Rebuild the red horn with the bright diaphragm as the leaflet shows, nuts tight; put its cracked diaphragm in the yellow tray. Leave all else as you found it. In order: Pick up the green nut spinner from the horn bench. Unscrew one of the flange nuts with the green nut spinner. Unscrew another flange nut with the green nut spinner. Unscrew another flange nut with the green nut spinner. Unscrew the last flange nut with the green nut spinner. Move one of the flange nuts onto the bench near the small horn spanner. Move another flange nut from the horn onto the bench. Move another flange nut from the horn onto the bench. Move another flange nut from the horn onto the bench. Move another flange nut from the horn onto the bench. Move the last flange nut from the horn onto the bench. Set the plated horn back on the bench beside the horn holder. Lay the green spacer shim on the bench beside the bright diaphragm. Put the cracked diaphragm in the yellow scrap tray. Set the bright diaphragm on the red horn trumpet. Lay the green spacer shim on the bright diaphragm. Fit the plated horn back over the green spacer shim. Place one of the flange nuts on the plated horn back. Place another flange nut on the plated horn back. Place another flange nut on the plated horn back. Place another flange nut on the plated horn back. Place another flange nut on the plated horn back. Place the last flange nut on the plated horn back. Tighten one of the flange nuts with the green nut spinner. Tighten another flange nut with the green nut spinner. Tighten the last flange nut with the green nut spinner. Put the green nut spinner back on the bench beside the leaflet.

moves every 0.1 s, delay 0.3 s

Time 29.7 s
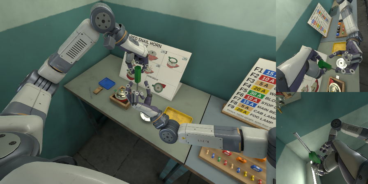C548 R501591344491443582401498488046t515516624i523577625m506578625r490540566l479539560e598582278 L499580355499600501401499488011t515471624i515435625m507454562r490458556l478458551e414578329 E524548

R519481505491488531500 L493502514500527500500
R522482512489487534500 L491503518499535500500
R523484516487486535500e500504499 L490504520499540500500e521487513
R523488519485485535500e499503499 L490504521500542500500e518474516
R522492521484485535500e499505498 L489503521500542500500e517464516
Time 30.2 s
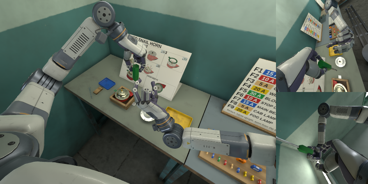C547 R509584341499452588412459476046t515516624i523577625m506578625r490540566l479539560e602584274 L497581360500600501402499519011t515471624i515435625m507454562r490458556l478458551e416578331 E524548

R520498523482485534500e499506497 L488503522500542500500e520460516
R518502524481485532500 L489503521500542500500e524460514
R514505522483486527500 L491503518500536500500e523459512
R510507519485488522500 L493502515500530500500e518456508
R507508517486489520500e500502499 L493503513500527500500e518453504
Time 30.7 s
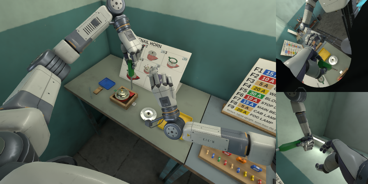C548 R520580352496479598460411479046t515516624i523577625m506577625r490540566l479539560e602586273 L491583371500600500441500581011t515471624i515435625m507454562r490458556l478458551e426564338 E524548

R506511519483488523500 L493506512501526500500e522455503
R505515523479486526500 L493510512501524501500e525463501
R502519524476485528500 L494515510500519501500e521480500
R499522524475484528500 L496520507500512501500
R495525521474484527500 L497525503500506500500
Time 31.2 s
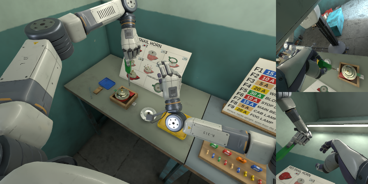C547 R524585363477503597503400504046t515516624i523577625m506577625r490540566l479539560e601587273 L488585378501600500489500599011t515471624i515435625m507454562r490458556l478458551e437542342 E524548

R492526519472484526500 L498526501
R488527515471485525500e496511495 L499524500
R487528511470485524500e492522490 L500520500
R485529506469485523500e490525489 L501515499
R484528503469486522500e492514495 L501509499
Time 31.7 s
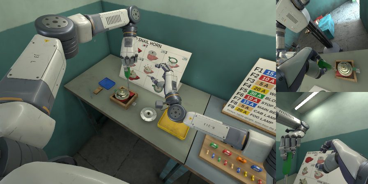C548 R521599374444526579539425553046t515516624i523577625m506577625r490540566l479539560e600589272 L486596381500600500505500600011t515471624i515435625m507454562r490458556l478458551e443540343 E524548

R483525499471487519500e495500503 L500505500
R484521498474489516500e499489509
R489516497480492511500e503483511
R493511497486494507500e503484510
R497506498493497503500
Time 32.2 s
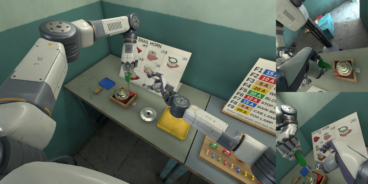C548 R511613375416532545540481589046t515516624i523577625m506577625r490540566l479539560e596597270 L486602381500600500505500600011t515471624i515435625m507454562r490458556l478458551e443544343 E524548

R499502499497499501500
hold
hold
hold
Ri500501500
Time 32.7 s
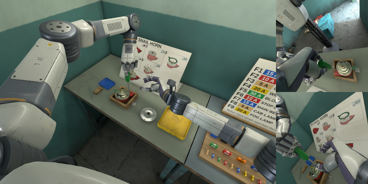C548 R508617373411531533535500594046t515516624i523577625m506577625r490540566l479539560e596592273 L486602381500600500505500600011t515471624i515435625m507454562r490458556l478458551e443544343 E524548

Rt500495501i499507502m499492497
Rt500485501i496517501m499475482
Rt500477500i495523499m499471466
Rt500478498i494520497m500477456
Rt500486497i495511497m501490472
hold
Rm501500495
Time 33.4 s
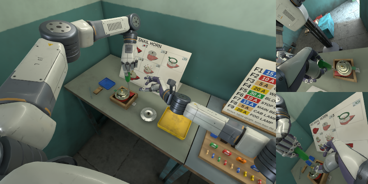C548 R508617373411531533535500594057t515502626i520594627m505553606r490540566l479539560e596591274 L486602381500600500505500600011t515471624i515435625m507454562r490458556l478458551e443544343 E524548

Rm500500496
hold
hold
hold
hold
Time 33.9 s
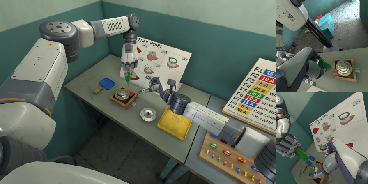C548 R508617373411531533535500594070t515488623i515603624m506544575r490540566l479539560e596591274 L486602381500600500505500600011t515471624i515435625m507454562r490458556l478458551e443544343 E524548

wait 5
L501503500500500501500
L502505500500501502500
L502505499
hold
L500500500
hold
hold
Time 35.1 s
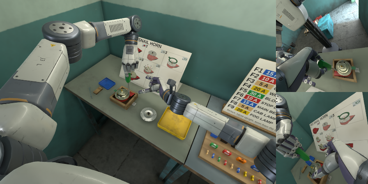C548 R508617373411531533535500594070t515488623i515604624m506543575r490540566l479539560e596591273 L487604381498600500506500600011t515471624i515435625m507454562r490458556l478458551e444544343 E524548

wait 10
L499500500
hold
L499501500
L500503500
L499503500
L499503500
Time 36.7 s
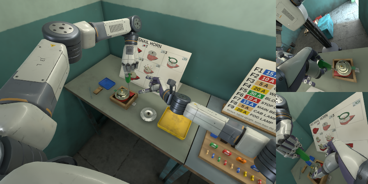C548 R508617373411531533535500594070t515488623i515604624m506543575r490540566l479539560e596591274 L486604381498600500506500600011t515471624i515435625m507454562r490458556l478458551e444545343 E524548

hold
L500501500
hold
hold
hold
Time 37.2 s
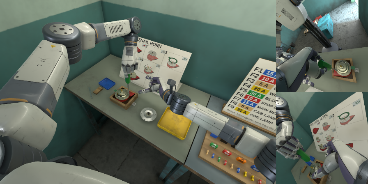C548 R508617373411531533535500594070t515488623i515604624m506543575r490540566l479539560e596591273 L486606381498600500506500600011t515471624i515435625m507454562r490458556l478458551e444545343 E524548

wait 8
L500501500
L500502500
L500502500
L500502500
hold
hold
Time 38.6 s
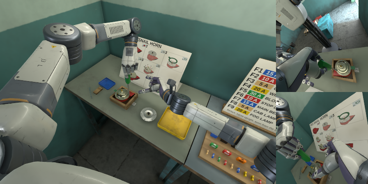C548 R508617373411531533535500594070t515488623i515604624m506543575r490540566l479539560e596591274 L486606381498600500506500600011t515471624i515435625m507454562r490458556l478458551e444546343 E524548

hold
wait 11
Rt500514502i500492501 L500500500500490500500t501486496i503514496r500499500
Rt500517502i500488501 L500500500500479500500t501483495i503516495e487499499
Rt500515501i500489500 L500500500500464500500t501482495i503517495
Rt500511500i500494499 L500500501501452499500t501482494i502518494
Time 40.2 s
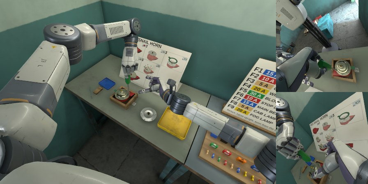C548 R508617373411531533535500594070t515488623i515604624m506543575r490540566l479539560e596591274 L486607381498600500506500600011t515471624i515435625m507454562r490458556l478458551e444546343 E524548

Rt500511499i500492499 L499500501501446499500t502482494e448499489
Rt500513500i500489500 L499499500500445499500
Rt500511500i500489500 L499499500500445499500e446492480
Rt500503500i500489500 L500500500501444499500
Rt500501500i500495500 L500499500501445499500
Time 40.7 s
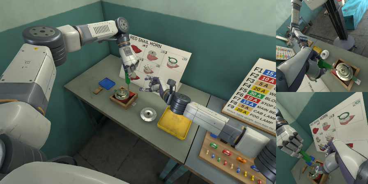C548 R508617373411531533535500594041t515509624i515588626m506543575r490540566l479539560e596592273 L486607381498600500443499582010t514470624i515435625m507454562r490457556l478458550e429546341 E524548

Rt500501500i500496500 L500499500501448499500e462489477
Rt500503500i500498500 L500499500501453499500
Ri500494499m500500499 L500500500501460500500e482480485
Ri500499500m500501500 L500500500501463500500
L500500500501466500500
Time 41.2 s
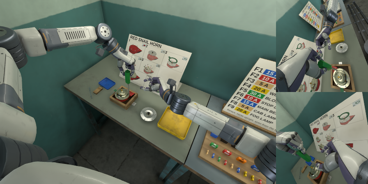C548 R508617373411531533535500594026t515518624i515575626m506543574r490540566l479539560e596591274 L486606381499600499400499500010t514470624i515435625m507455562r490457556l478458550e405542330 E524548

L500500499500467500500e494497495
L500500499500468500500e495509498
R497500501 L499500501500465500500e498514501
R492500503 L499499501500460500500t504482495e506511506
R486500505500501500500 L500499501500454500500
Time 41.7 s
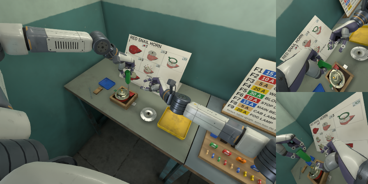C547 R508617373411531533535500594023t515521624i515573626m506544574r490540566l479539560e596591274 L486607381499600500420499440010t514470624i515435625m507455562r490457556l478458550e400535325 E524548

R478500508500502500500 L500500501501450500500
R470501510500503500500 L500500501501447500500
R465500512500503500500 L500499500500445500500e543494523
R466500513500504500500 L499500500500444501500
R473500510e472503509 L500500500500444501500e549497520
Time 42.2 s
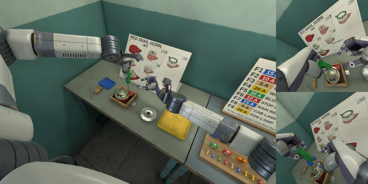C548 R503617375411531534536500593023t515521624i515573626m506544574r490540566l479539560e592592276 L486606381500600499481499402010t516470624i515435625m507455562r490457556l478458550e404538329 E524548

R481500506500502500500e480501507 L501500499500444501500t501482494
R492499504 L501499499499445501500
R497500501 L501500498499445501500e543500510
L501500498499445501500e544488506
L501499499500448500500e539484503
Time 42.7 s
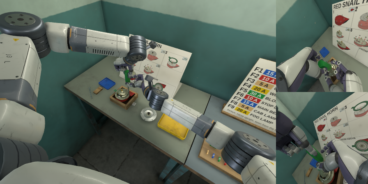C548 R489617380413531538540500592023t515521624i515573626m506544574r490540566l479539560e577595281 L486606381501600500564500423010t516470624i515435625m507455562r490457556l478458550e426538339 E524548

L501499500500466500500
hold
hold
L499499499500500500500
hold
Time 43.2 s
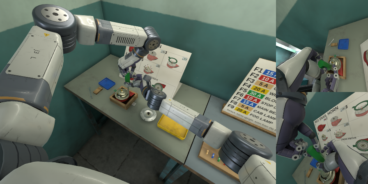C548 R487617381413531539541500591023t515521624i515573626m506544574r490540566l479539560e575595281 L486607381500600500600500509010t516470624i515435625m507455562r490457556l478458550e444535342 E524548

hold
Rt500505500i500495500 Lt500491498i501509498
Lt499500500i500501500
Ri500494500 Lt500502500i500498500
Rt500499500i500494500 Lt500504500i500496500
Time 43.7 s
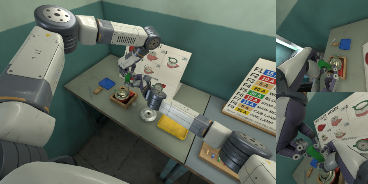C548 R487617381413531538540500591023t515521624i515573626m506544574r490540566l479539560e576595281 L486607380500600500599500511010t516470624i515435625m507455562r490457556l478458550e445535342 E524548

Rt500499500i500494500 Lt500508500i500492500m500500502r500501502l500501501
Ri500494500 Lt500508500m500502507r500500504l501503503
Ri500494500 Lt500505500i500496500m500502507r500501504l500502504
Ri500494500 Lm500501508r500503504l501501506
Rt500505499i500496499 Lr500502504
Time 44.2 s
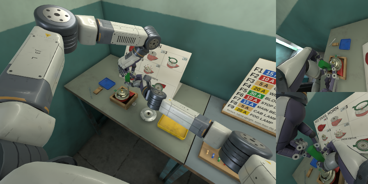C548 R487617381413531538540500591016t515524624i516565626m506544574r490540566l479539560e576595281 L486606380500600500599500511018t515475625i515430625m507455563r490457556l478458551e445535342 E524548

Rt501511498i501493497m500499498r500500498l500500498 Lm500500504r500501505l501500504
Rt502516496i502489495m500500497r500500497l501500497
Ri502488496
Rt501515497i502487496m500500497r500500497l501501497 Lr500500501l500501501
Rt501514497m500500497r500500497
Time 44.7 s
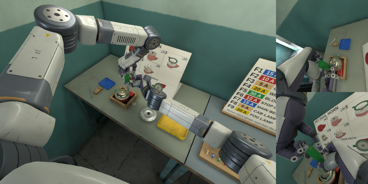C548 R487617381413531539541500591014t515523624i515560626m506544574r490540566l479539559e576595281 L486606380500600500599500511024t515480624i515426625m507457573r490460564l479460558e445535342 E524548

Rm500500497l500500498 L500500500500505500500
Rm500500497r500500497l500500498 L500500501500515500500
L500500501500528500500e488490497
Rm500500497r500501497l500501498 L500500501500542500500
L499500500500551500500
